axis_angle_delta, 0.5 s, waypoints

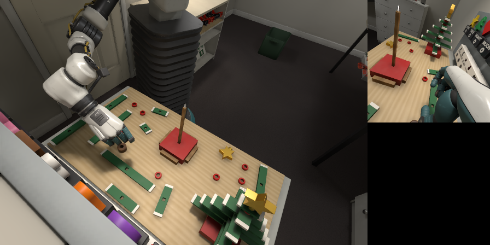R 513 -473 133, 4 32 -95, 96 24 12, 26, tips 16 18 108, 16 74 107, 6 44 73, -10 40 66, -21 39 59. Base. Camera 876 -555 637, -48 43 -77, 56 82 11

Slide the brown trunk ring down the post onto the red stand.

position: -3.7 -4.2 -6.1; rotation: 0.28 0.72 -0.64 10.5; gripper: 2.7; thumb: 0.0 -0.1 -0.1; index: 0.0 0.2 0.1; middle: 0.0 0.0 0.0; ring: 0.0 0.1 0.0; little: 0.0 0.0 0.1
base: 0.0 0.0 0.0
